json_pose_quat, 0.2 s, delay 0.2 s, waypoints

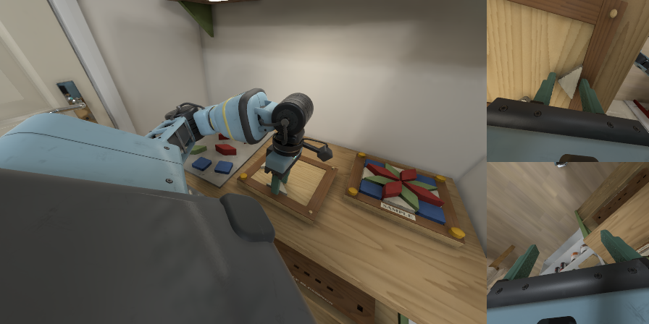R 411 -132 1062, 0 0 -100, 0 100 0, 110. L 399 347 858, 1 0 -100, -86 -51 -1, 42. Base. Head 68 39. Camera 181 80 1203, 29 72 -63, 93 -37 0
{"right": {"position": [0.411, -0.132, 1.062], "rotation": [0.000, 0.000, -1.000, 0.000], "gripper": 0.110}, "left": {"position": [0.399, 0.347, 0.858], "rotation": [0.003, -0.870, 0.493, -0.005], "gripper": 0.042}, "base": [0.000, 0.000, 0.000], "head": [1.190, 0.678]}

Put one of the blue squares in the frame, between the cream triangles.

{"left": {"position": [0.375, 0.367, 0.878], "rotation": [0.000, -0.896, 0.443, -0.005], "gripper": 0.064}, "head": [1.188, 0.677]}
